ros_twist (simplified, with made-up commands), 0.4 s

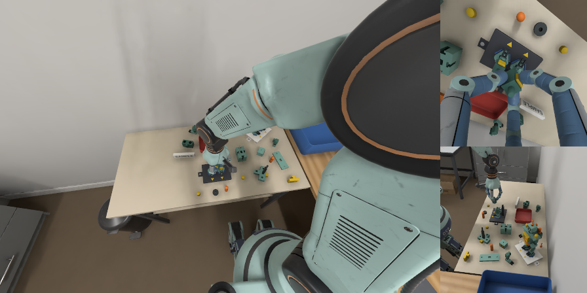R 302 203 142, 1 -2 -100, -12 99 -2, 19, tips 0 -18 146, 14 8 145, -16 9 146. Base. Camera 42 206 705, 53 -3 -85, -6 -100 0

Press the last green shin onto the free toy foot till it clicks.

twist: {linear: {x: 0.044, y: 0.059, z: -0.091}, angular: {x: -0.03, y: -0.01, z: 1.06}}
gripper: {position: 0.005}
thumb: {thumb_x: 0.000, thumb_y: 0.000, thumb_z: 0.000}
index: {index_x: 0.000, index_y: 0.000, index_z: 0.000}
middle: {middle_x: 0.000, middle_y: 0.000, middle_z: 0.000}
cmd_vel: {linear: {x: 0.000, y: 0.000}, angular: {z: 0.000}}
